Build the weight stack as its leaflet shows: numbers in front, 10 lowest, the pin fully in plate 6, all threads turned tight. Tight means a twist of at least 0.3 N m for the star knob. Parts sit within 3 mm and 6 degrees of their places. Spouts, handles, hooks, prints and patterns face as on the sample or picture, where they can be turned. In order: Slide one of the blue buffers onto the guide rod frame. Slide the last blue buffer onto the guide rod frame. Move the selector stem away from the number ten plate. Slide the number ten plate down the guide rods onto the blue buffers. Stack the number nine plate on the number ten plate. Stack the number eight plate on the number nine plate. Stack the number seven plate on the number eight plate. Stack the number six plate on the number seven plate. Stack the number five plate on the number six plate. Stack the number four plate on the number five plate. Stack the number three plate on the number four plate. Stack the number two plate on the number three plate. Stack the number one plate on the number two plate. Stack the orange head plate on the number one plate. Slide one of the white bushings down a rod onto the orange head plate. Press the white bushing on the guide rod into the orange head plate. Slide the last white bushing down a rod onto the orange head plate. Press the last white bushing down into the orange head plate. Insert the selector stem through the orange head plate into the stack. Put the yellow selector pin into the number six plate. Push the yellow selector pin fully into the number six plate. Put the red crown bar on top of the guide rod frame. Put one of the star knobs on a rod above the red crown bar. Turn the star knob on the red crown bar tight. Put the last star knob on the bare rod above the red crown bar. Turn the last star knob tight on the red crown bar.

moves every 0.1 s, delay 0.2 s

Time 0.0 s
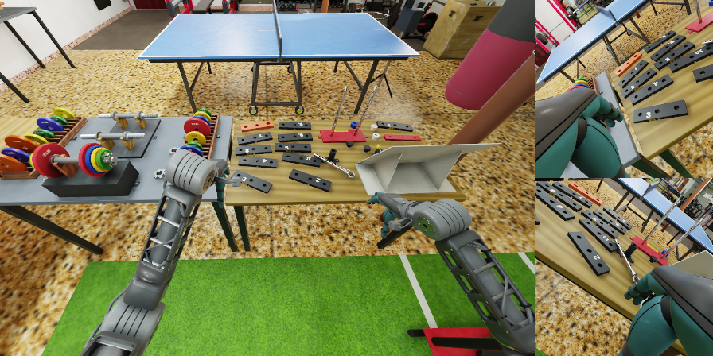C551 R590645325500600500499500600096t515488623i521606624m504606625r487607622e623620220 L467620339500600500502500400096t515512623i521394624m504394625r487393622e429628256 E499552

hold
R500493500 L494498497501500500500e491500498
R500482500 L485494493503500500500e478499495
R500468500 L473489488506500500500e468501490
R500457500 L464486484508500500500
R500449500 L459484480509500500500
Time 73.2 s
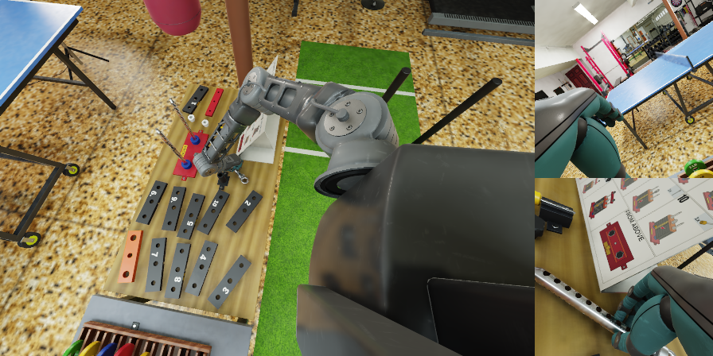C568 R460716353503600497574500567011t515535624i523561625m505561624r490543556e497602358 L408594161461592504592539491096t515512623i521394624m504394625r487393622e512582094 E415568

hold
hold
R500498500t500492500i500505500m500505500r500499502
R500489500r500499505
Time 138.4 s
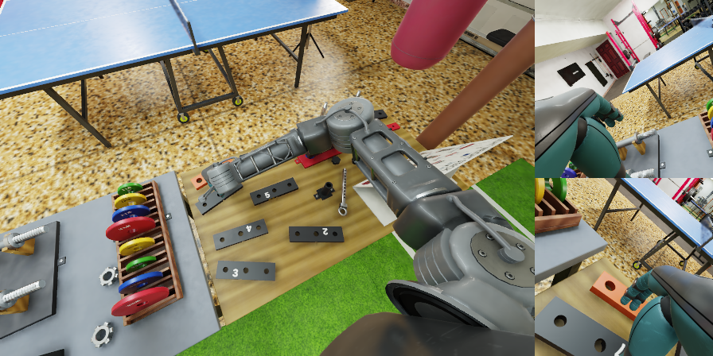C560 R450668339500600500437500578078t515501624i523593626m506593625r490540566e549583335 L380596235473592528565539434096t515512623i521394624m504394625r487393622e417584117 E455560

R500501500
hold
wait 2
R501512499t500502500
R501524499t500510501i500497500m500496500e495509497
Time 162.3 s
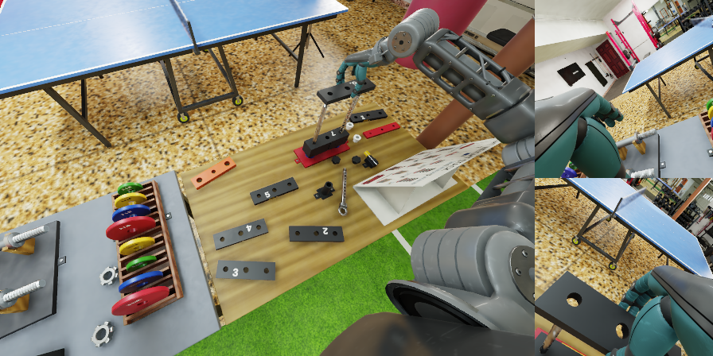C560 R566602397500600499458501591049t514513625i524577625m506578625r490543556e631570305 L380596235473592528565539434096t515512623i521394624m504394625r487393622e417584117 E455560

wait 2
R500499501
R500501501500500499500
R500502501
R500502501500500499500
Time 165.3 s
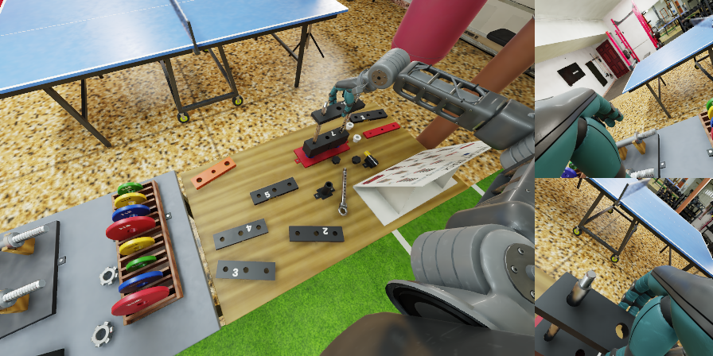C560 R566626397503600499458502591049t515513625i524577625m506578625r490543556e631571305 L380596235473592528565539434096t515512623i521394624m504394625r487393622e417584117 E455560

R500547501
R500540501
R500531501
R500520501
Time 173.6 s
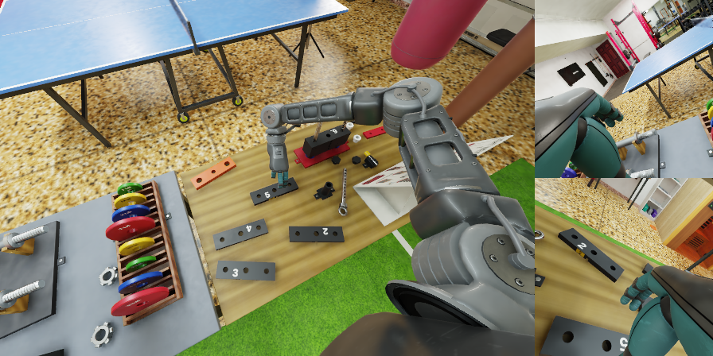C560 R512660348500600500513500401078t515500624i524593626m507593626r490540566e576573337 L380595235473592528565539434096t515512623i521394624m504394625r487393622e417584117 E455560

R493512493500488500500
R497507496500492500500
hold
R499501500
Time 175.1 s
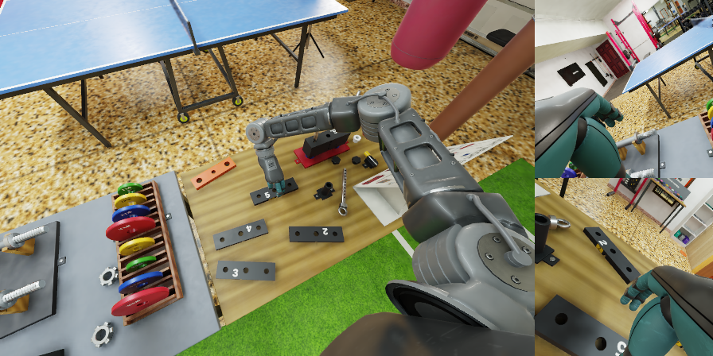C560 R508668343500600500538500408078t515500624i524593626m507593626r490540566e566576338 L380596235473592528565539434096t515512623i521394624m504394625r487393622e417584117 E455560

R500528500501500500500m500496500r500500501
R500524500r500500501e490510498
R500519500t500512500i500496500m500493499r500501499e492507498
R500512500t500499500i500499500m500500499r500500499e495504499
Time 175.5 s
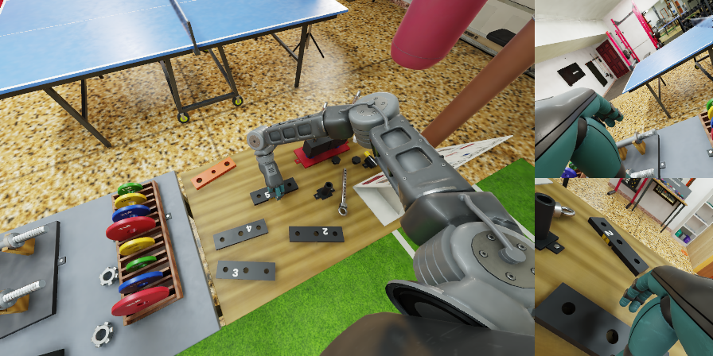C560 R508679343500600500538500408069t515506625i524589626m506590626r490540566e563582337 L380596235473592528565539434096t515512623i521394624m504394625r487393622e417584117 E455560

R500506500m500501500
Rr500500501
Ri500501500
Rt500505500i500496500m500495500
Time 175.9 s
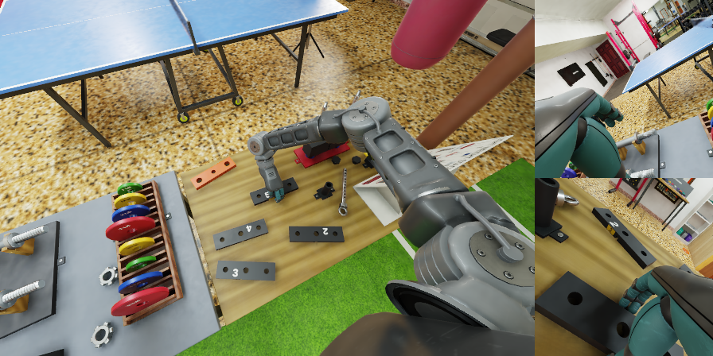C560 R508684343500600500538500408063t515509625i524587626m506587625r490540565e560584336 L380595235473592528565539434096t515512623i521394624m504394625r487393622e417584117 E455560

R500500500t500505500
Rt500505500m500495500
Rt500504500i500496500m500495500
Rt500504500i500496500m500495500
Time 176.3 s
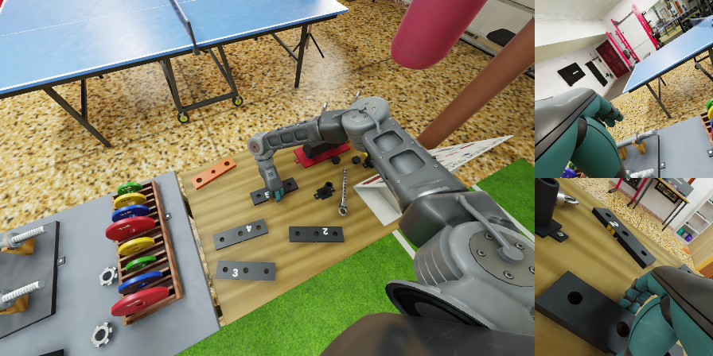C560 R508684343500600500538500408061t515509624i524585626m506585625r490541566e560584336 L380595235473592528565539434096t515512623i521394624m504394625r487393622e417584117 E455560

Rt500504500i500495500m500495500
Rt500499500i500495500m500501500
Ri500500499m500499500
Rt501516498i499493499m500492498r500500498
Rt502533493i499484498m499484496r500500497
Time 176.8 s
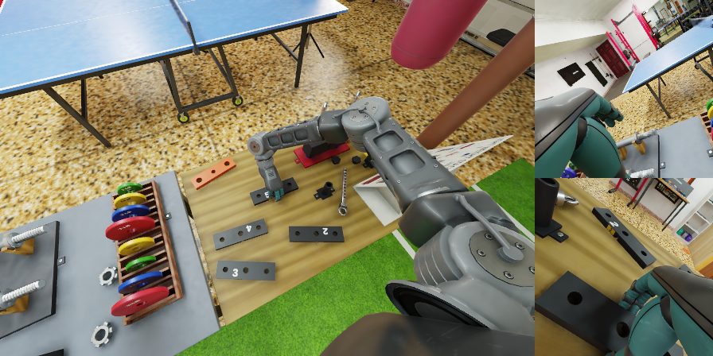C560 R508684343500600500538500408055t515511624i524580626m506581625r490541566e560584336 L380595235473592528565539434096t515512623i521394624m504394625r487393622e417584117 E455560

Rt504544486i498478496m499478493
Rt504542487r500500497
Rt504544486i498476495m499476493r500500497
hold
Rr500500497
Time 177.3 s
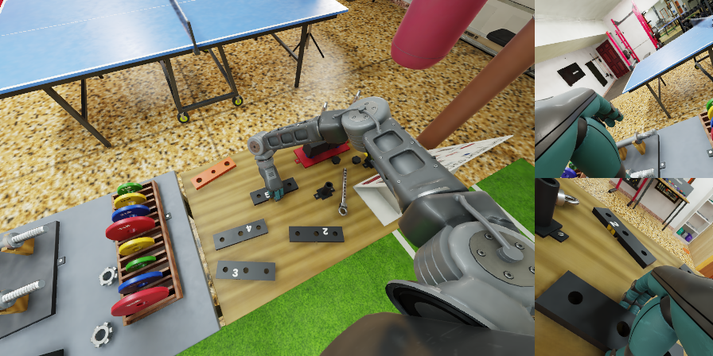C560 R508684343500600500538500408050t515515624i523579625m506579625r490541563e560584336 L380595235473592528565539434096t515512623i521394624m504394625r487393622e417584117 E455560

R500498500
R500488501500501500500
R500474501500502500500t504545485m500478493r500501497
R501457504500506500500
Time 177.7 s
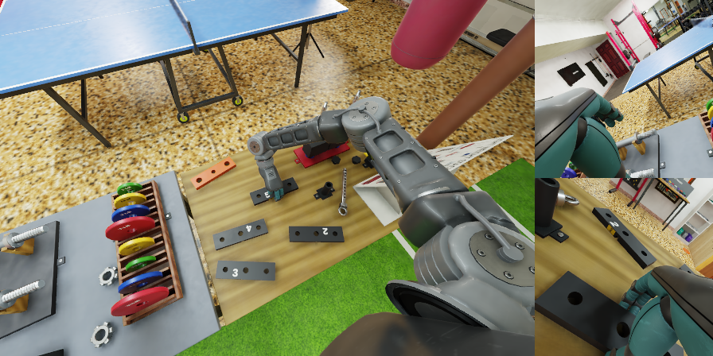C560 R508684343500600500538500408050t515514625i523579625m506579625r490541560e560584337 L380595235473592528565539434096t515512623i521394624m504394625r487393622e417584117 E455560

R504444506500511500500e529473504
R507448508500516500500r500501499e532475502
R508459508499519500500e529482500
R509469508499520500500e528487498
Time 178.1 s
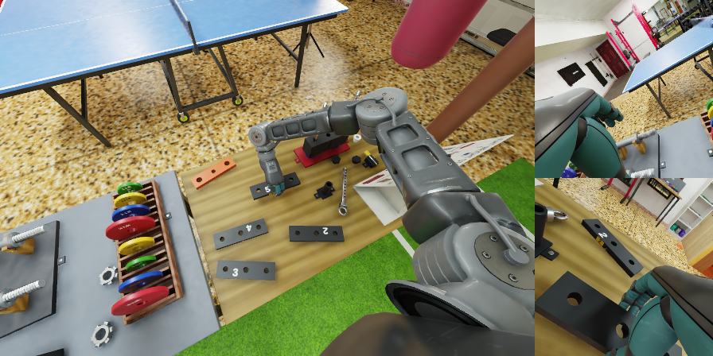C560 R509670344500600501531501405050t515514625i524578625m507579625r490542557e568577338 L380595235473592528565539434096t515512623i521394624m504394625r487393622e417584117 E455560

R507469509500520500500
R508469510500521500500
R508470510500521500500
R509470508500521500500
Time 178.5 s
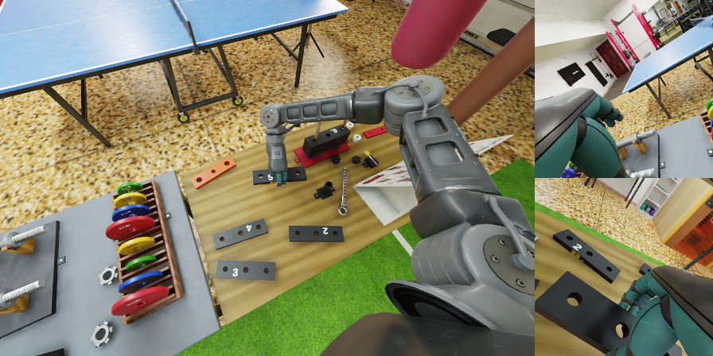C560 R512657347501600500504500400050t515514625i524578625m507578625r490542556e579571337 L380595235473592528565539434096t515512623i521394624m504394625r487393622e417584117 E455560

R508469508500520500500
R508469509500520501500
R508470510500520501500
R508469509500521500500
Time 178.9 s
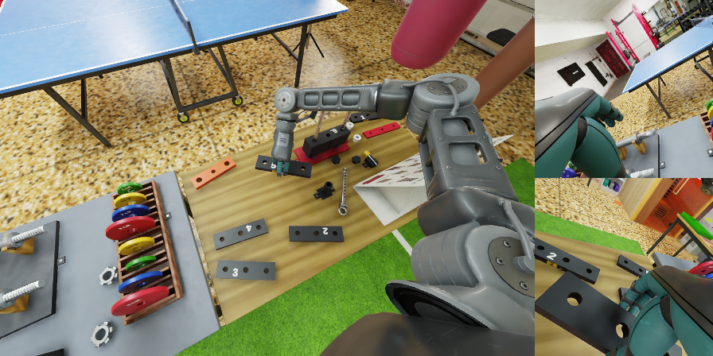C560 R516645350501600500474500403050t514514625i524578625m507578625r490542556e591568334 L380595235473592528565539434096t515512623i521394624m504394625r487393622e417584117 E455560

R508469509500521500500
R508469509500521500500
R509469509500520500500
R509469509500520500500
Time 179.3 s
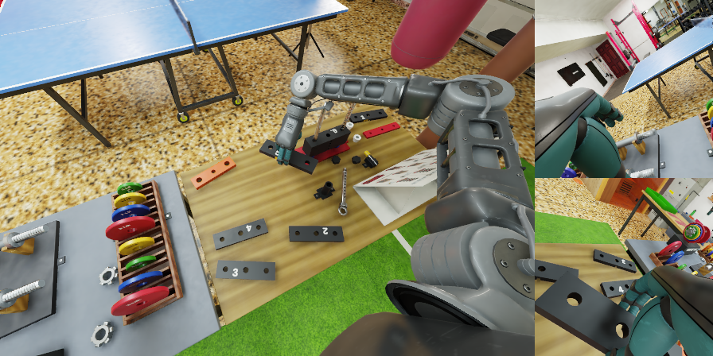C560 R519634354500600500448500415050t514514625i524578625m507578625r490542556e601566330 L380595235473592528565539434096t515512623i521394624m504394625r487393622e417584117 E455560

R508469509500520500500
R508470509500521500500
R508469509500521500500
R509469509500520500500
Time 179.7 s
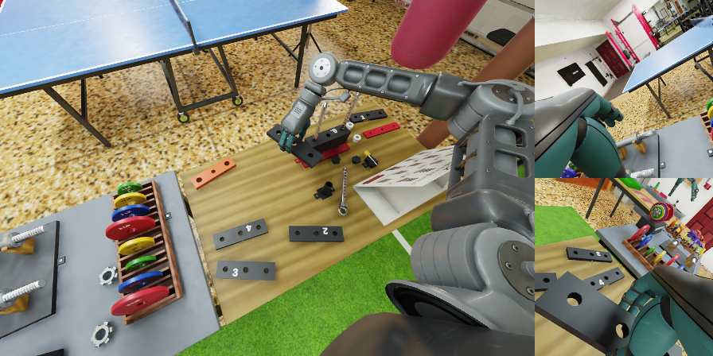C560 R522624357500600500428500431050t514514625i524578625m507578625r490542556e610566325 L380595235473592528565539434096t515512623i521394624m504394625r487393622e417584117 E455560

R508469509500520500500
R508470509500520500500
R509471509500521500500
R511472510500521500500t506545485r500501499
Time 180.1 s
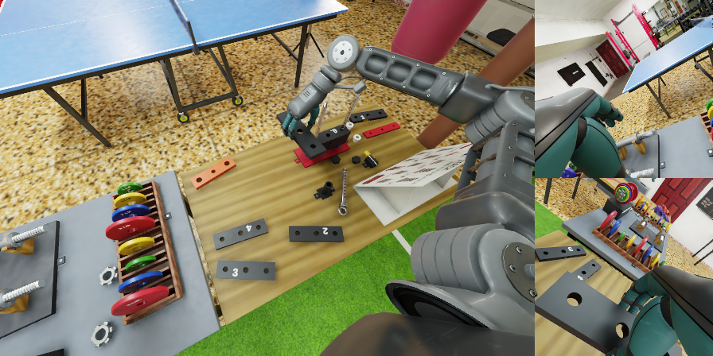C560 R526612360501600500409500458050t514514625i524578625m507578625r490542556e617566320 L380595235473592528565539434096t515512623i521394624m504394625r487393622e417584117 E455560

R511475512500520500500
R513478513500520500500
R514481514501521500500
R516484516501521500500e510507490 Le500500501
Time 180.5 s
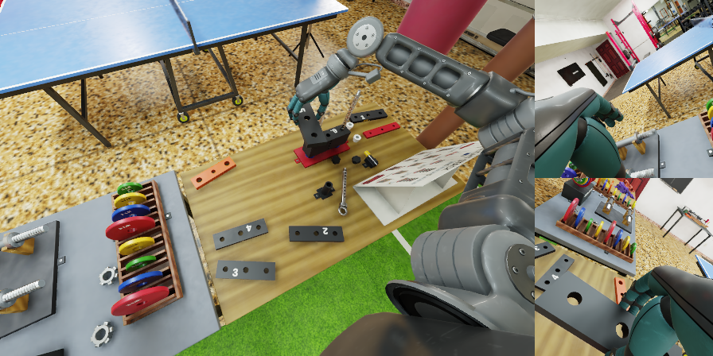C560 R530603363501600499402500482050t515514625i524578625m507578625r490543556e622567315 L380595235473592528565539434096t515512623i521394624m504394625r487393622e417584117 E455560

R517487517500520500500
R518490519500520500500
R520494519500521500500
R521495520500521500500
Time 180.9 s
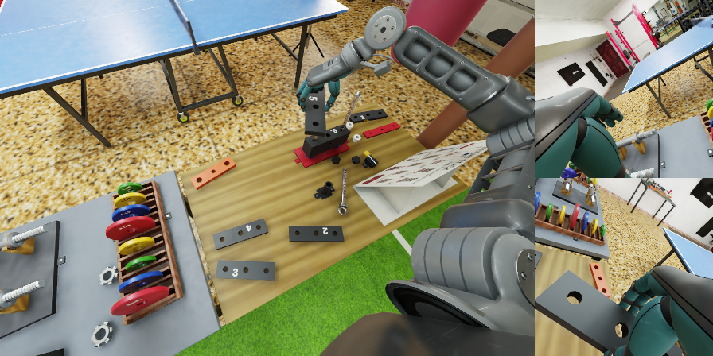C560 R536598369500600500401500511050t516514625i524578625m507578625r490543555e626569312 L380595235473592528565539434096t515512623i521394624m504394625r487393622e417584117 E455560

R522496521500520500500
R521496522501520500500t503545485
R522496521501520500500
R521496520501521500500
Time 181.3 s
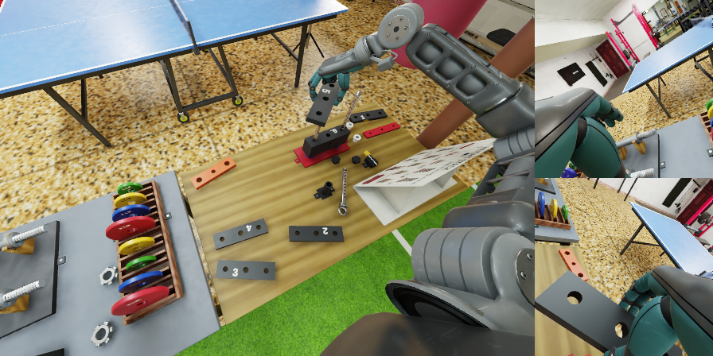C560 R544596377500600499408500539050t516514625i524578625m507578625r490543555e628570308 L380596235473592528565539434096t515512623i521394624m504394625r487393622e417584117 E455560

R522496521500521500500
R522496521500520500500
R522495521500520500500
R521496521500520499500
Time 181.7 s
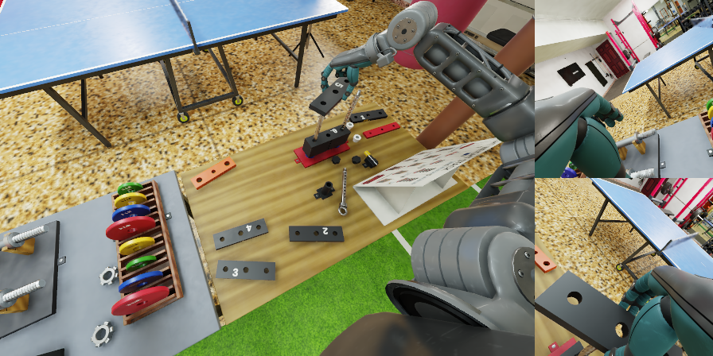C560 R554597386500600500426500567050t516514625i524578625m507578625r490543555e630570306 L380596235473592528565539434096t515512623i521394624m504394625r487393622e417584117 E455560

R520496520500520499500e498502502
R517498517501516500500
R512501513501512500500
R507508507
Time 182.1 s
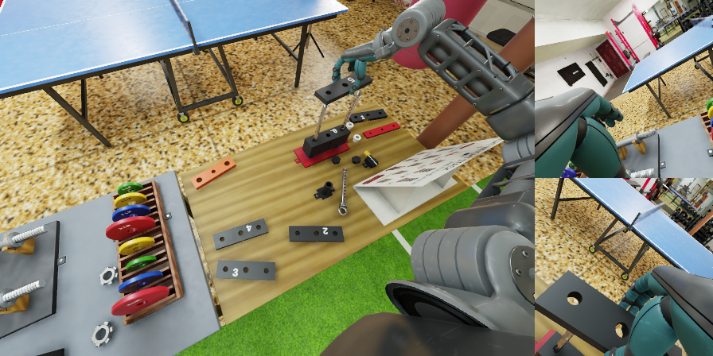C560 R563597394500600499448501585050t516514625i524578625m507578625r490543555e630570306 L380596235473592528565539434096t515512623i521394624m504394625r487393622e417584117 E455560

R502512503500502500500
R500508501
R500502501
Rt502545485
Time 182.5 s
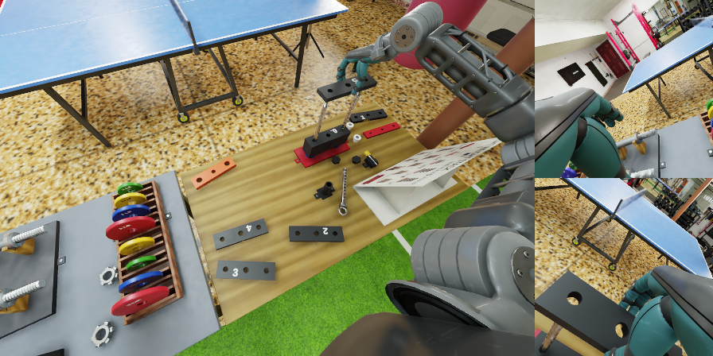C560 R566599397500600500457500590050t516514625i524578625m507578625r490543555e631570305 L380595235473592528565539434096t515512623i521394624m504394625r487393622e417584117 E455560

hold
hold
hold
R500495501
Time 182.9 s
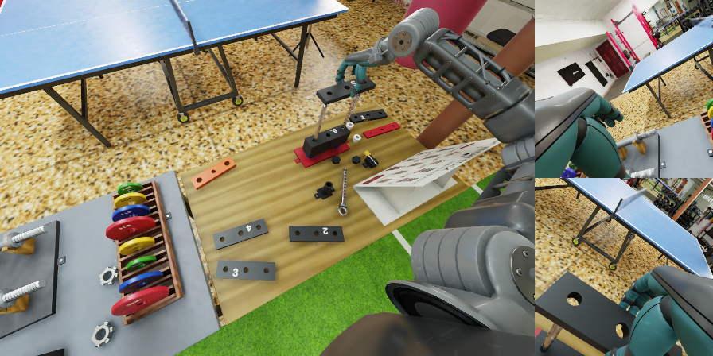C560 R566602397500600500457500590050t514514625i524578625m507578625r490543555e631571305 L380595235473592528565539434096t515512623i521394624m504394625r487393622e417584117 E455560

R500495502
R500495502
hold
Rt505545485
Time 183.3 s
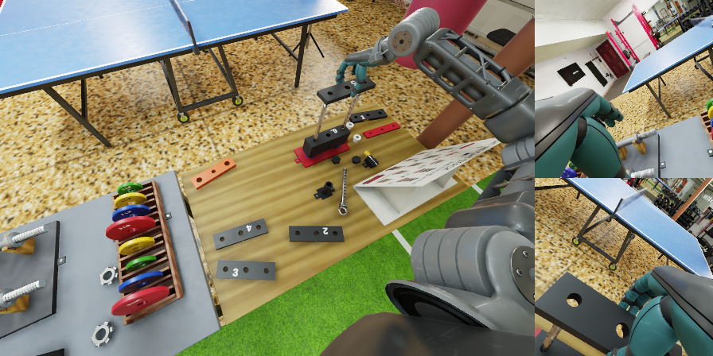C560 R566602397500600500457500590049t514514625i524578625m507579626r490543555e631571305 L380595235473592528565539434096t515512623i521394624m504394625r487393622e417584117 E455560

hold
R500497501
R500499501500501499500
R500501501
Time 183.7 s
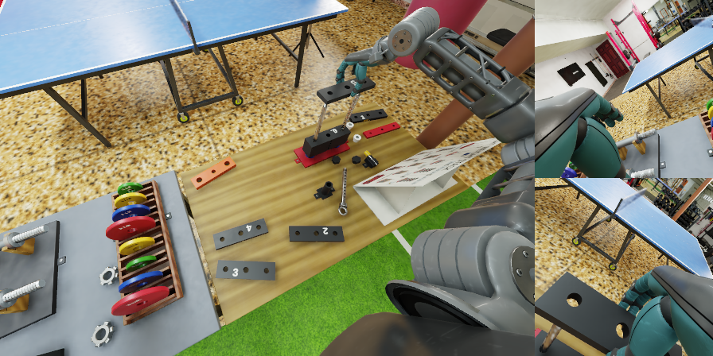C560 R566602397500600500457500590049t514514625i524578625m507579626r490543555e631570305 L380595235473592528565539434096t515512623i521394624m504394625r487393622e417584117 E455560

R500502501
R500502501500500499500
R500502501500501499500t506545485
R500502501
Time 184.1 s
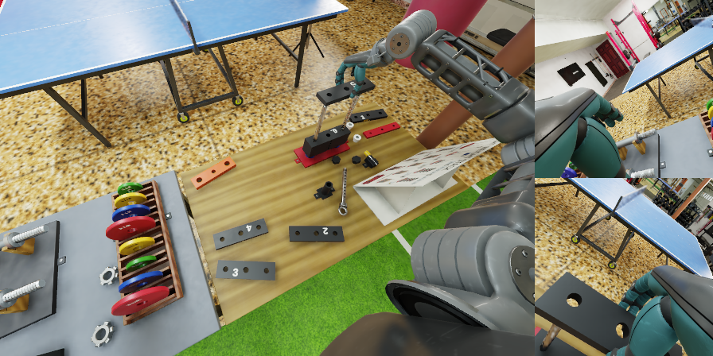C560 R566603397501600499458501591049t514514625i524578625m507579626r490543555e631570305 L380595235473592528565539434096t515512623i521394624m504394625r487393622e417584117 E455560

R500502501
R500502501500500499500
R500502501
R500502501
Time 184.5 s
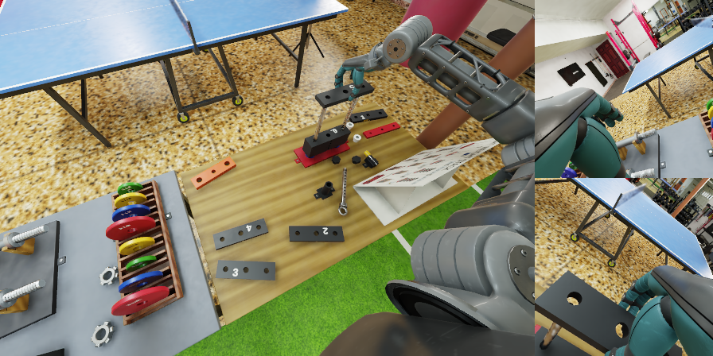C560 R566606397502600499459501591050t515514625i524578625m507578626r490543555e631570305 L380595235473592528565539434096t515512623i521394624m504394625r487393622e417584117 E455560

R500502501
R500502501500501500500
R500502502
R500501502500500500500
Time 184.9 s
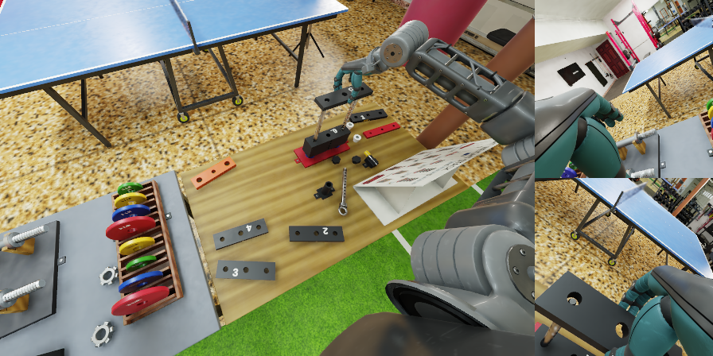C560 R566609397502600499459502591050t515514625i524578625m507578626r490543555e631570305 L380595235473592528565539434096t515512623i521394624m504394625r487393622e417584117 E455560

R500501501
R500502501
R500502501
R500500501
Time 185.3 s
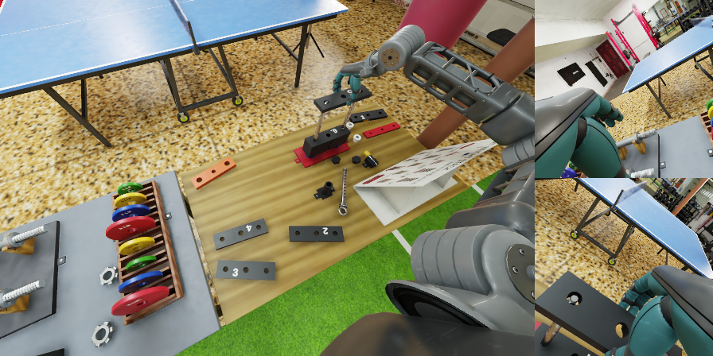C560 R566611397503600499459502591050t515514625i524578625m507578626r490543555e631570305 L380595235473592528565539434096t515512623i521394624m504394625r487393622e417584117 E455560

hold
hold
R500509501
R500523501
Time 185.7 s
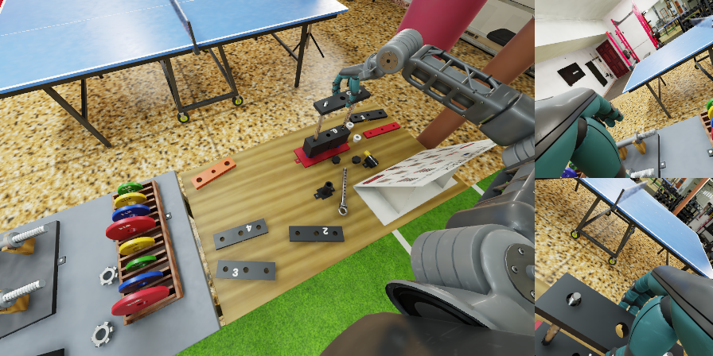C560 R566612397503600499459502591050t515514625i524578625m507578625r490543555e631570305 L380595235473592528565539434096t515512623i521394624m504394625r487393622e417584117 E455560

R501540501
R500547501e498502502
R500554501e496503505
R500554501e494501508
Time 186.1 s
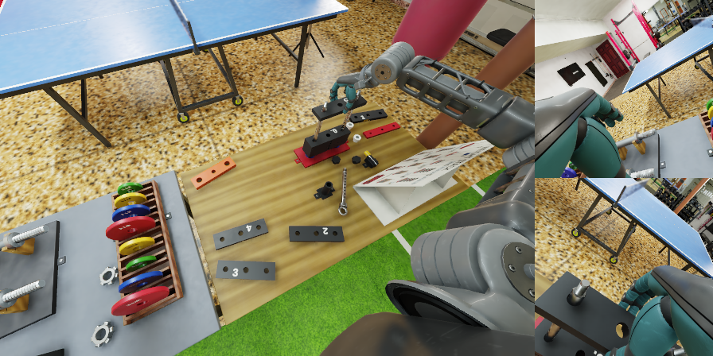C560 R566619397502600499459502591050t515514625i524578625m507578626r490543555e631570304 L380595235473592528565539434096t515512623i521394624m504394625r487393622e417584117 E455560

R500550501e492500510
R500541501e492500510
R500528501
R501517501
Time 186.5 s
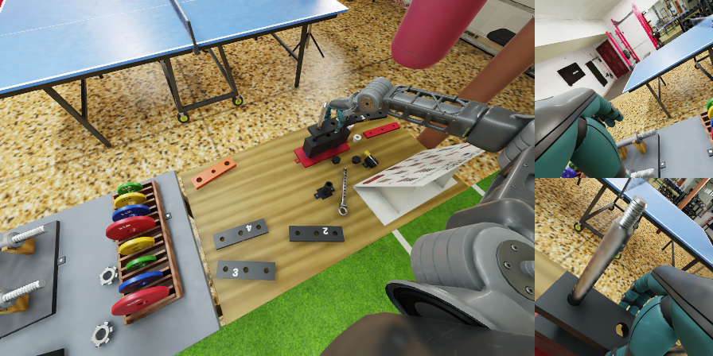C560 R566645397503600499459502591050t515514625i524578625m507579626r490543555e629570307 L380595235473592528565539434096t515512623i521394624m504394625r487393622e417584117 E455560

R500509501
R500505501
R500501501
hold
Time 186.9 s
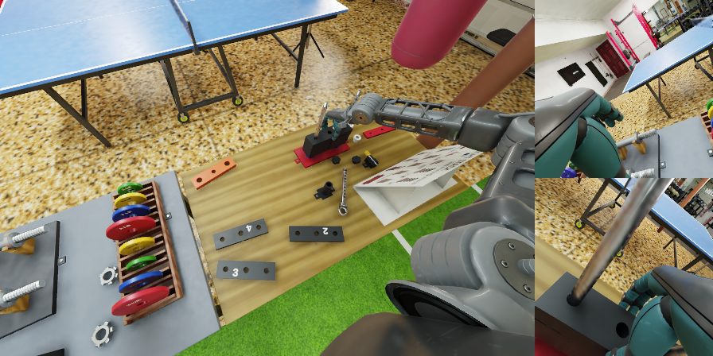C560 R566655397503600499459502591050t515514625i524578625m507579626r490543555e627570310 L380595235473592528565539434096t515512623i521394624m504394625r487393622e417584117 E455560

hold
R500497500500500500500
hold
hold
hold
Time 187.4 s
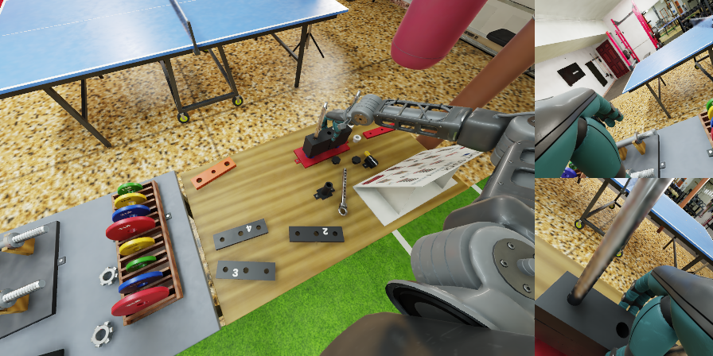C560 R566656397502600499459502591050t515514625i524578625m507578625r490543555e627570310 L380596235473592528565539434096t515512623i521394624m504394625r487393622e417585117 E455560

R500497501
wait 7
R500500501t505537490i498482496m499482494
Rt502515498i499493499m499493498
Rt500499500i500501500m500501500
Rt500497500i500503500m500503500
R501499500t500496499i500505500m500505500
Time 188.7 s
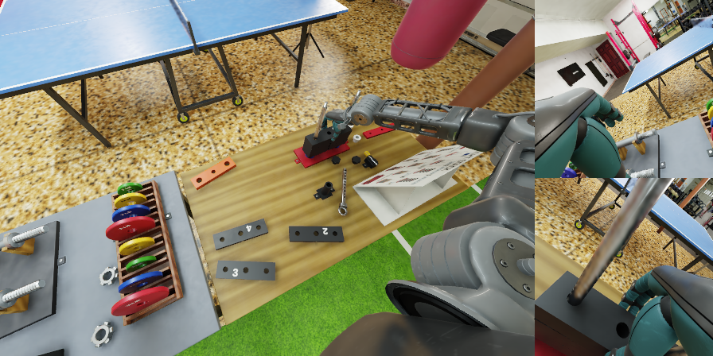C560 R566656397502600499459501591050t515513625i524578625m506578625r490543555e627570310 L380596235473592528565539434096t515512623i521394624m504394625r487393622e417584117 E455560

Rt500492499i500509500m500509500r500498504
Rt500495500i500505500m500505500r500499505
Rt500499500i500501500m500501500r500499505
R500500500t500498500i500504500m500504500r500499506
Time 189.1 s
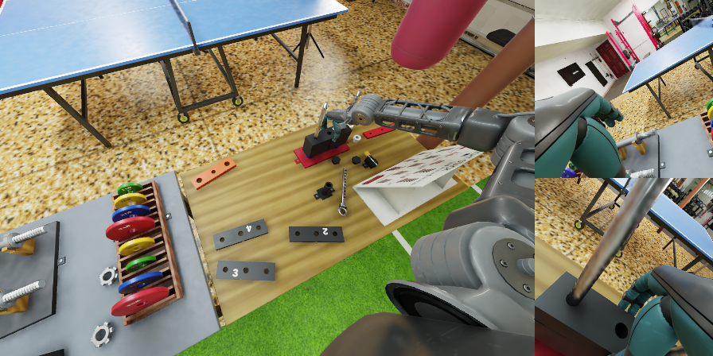C560 R566655397502600500459501591058t515509624i524582625m506583625r490543555e627570310 L380596235473592528565539434096t515512623i521394624m504394625r487393622e417585117 E455560

R500491500i500504500m500504500r500499505
R500478500t500497500i500505500m500505500r500499504
R500462500t500496500i500504500m500504500r500499502
R500450501500501500500
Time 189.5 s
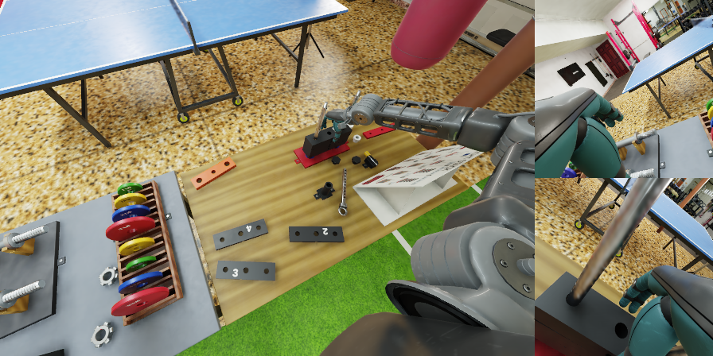C560 R566654397502600499459501591070t515504624i524589626m507589626r490541564e627570310 L380596235473592528565539434096t515512623i521394624m504394625r487393622e417585117 E455560

R500442501
R500440500e505503493
R500440499500501500500
R498440499
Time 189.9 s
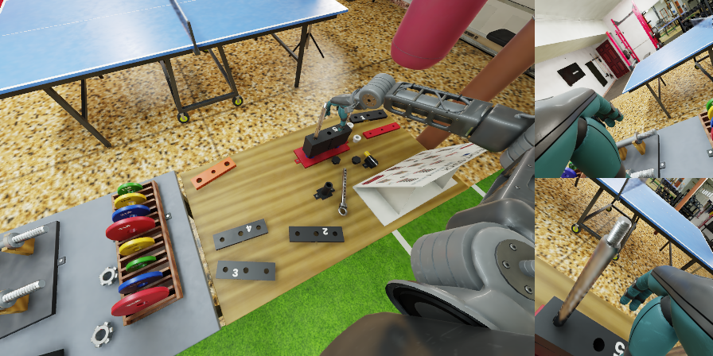C560 R566636398502600500460501592078t515501624i524593626m507593626r490540566e630570305 L380596235473592528565539434096t515512623i521394624m504394625r487393622e417585117 E455560

R494442493
R487446486499501500500
R477458474
R468471466500501500500e497501503
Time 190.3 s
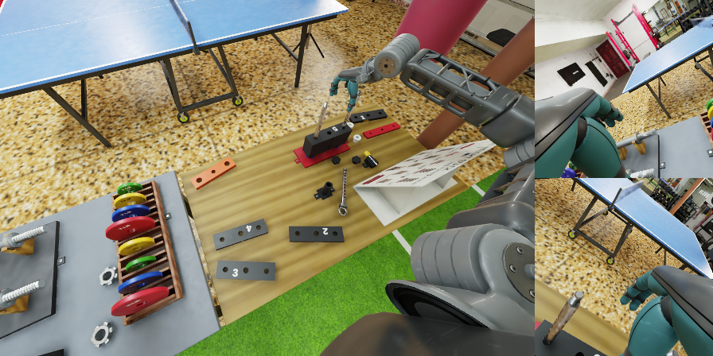C560 R565611396502600500461501592078t515500624i524593626m507593626r490540566e631570304 L380595235473592528565539434096t515512623i521394624m504394625r487393622e417584117 E455560

R462486459500501500500e498501503
R460496457e498500503
R460506456500501500500e496499505
R460511457
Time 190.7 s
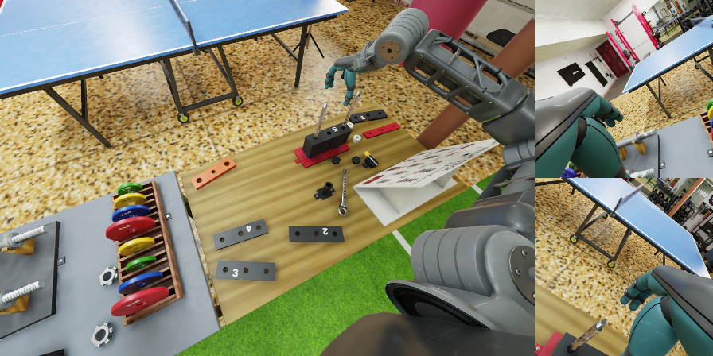C560 R553598384502600500462501593078t515500624i524593626m507593626r490540566e631570305 L380595235473592528565539434096t515512623i521394624m504394625r487393622e417584117 E455560

R461519458499501500500
R463524460499501501500
R465529462
R466532463
